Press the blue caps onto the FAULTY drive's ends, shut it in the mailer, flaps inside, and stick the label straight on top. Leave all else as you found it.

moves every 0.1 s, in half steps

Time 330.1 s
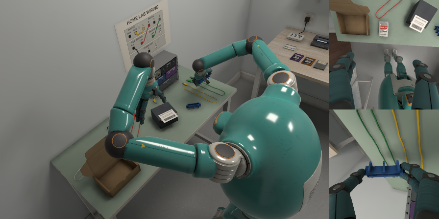C544 R540744563516582556420544459079t500449645i512545646m488544646e600669528 L473677432500600500566500575126t500575645i512426647m488426647e453648366

R484490458499430468500e504476500
R486490460500430466500e500476498
R486490462502432464500e500480498
R486488460506432464500e498480498
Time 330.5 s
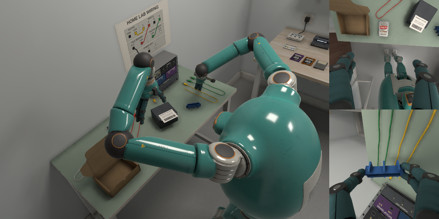C544 R537741554505579562463559428079t500449645i512545646m488544646e601664528 L473677432500600500566500575126t500575645i512426647m488426647e453647366

R486494458506432462500
R486490460508432463500
R486490460512432461500
R486492460514434461500
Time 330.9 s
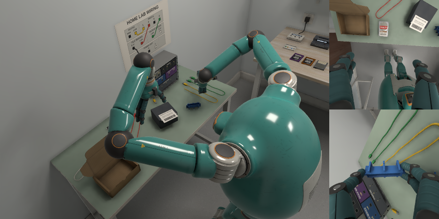C544 R534739546494574567520566428079t500449645i512545646m488544646e600661528 L473677432500600500566500575126t500575645i512426647m488426647e453648366

R484490460514436459500
R486490460516438459500
R486490458520438460500e471478491
R486492456522438458500e469478491
